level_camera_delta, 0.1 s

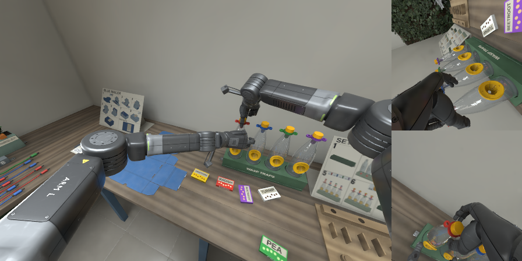R 222 354 555, 0 100 0, 40 0 92, 47, tips 15 16 124, 24 77 125, 6 78 126, -10 41 59, -22 40 54. L 200 412 499, 36 37 86, -92 0 38, 86, tips 15 4 124, 23 -97 126, 6 -97 125, -10 -40 66, -21 -39 59. Base. Head 0 36. Camera 647, 0 59 80, 100 0 0

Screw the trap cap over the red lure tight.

R500499500500500500501t500499500i500501500m500501500r500499504l501498503 L500500500500500500501t500500500i500500500m500500500r500500500l500500500 E501500
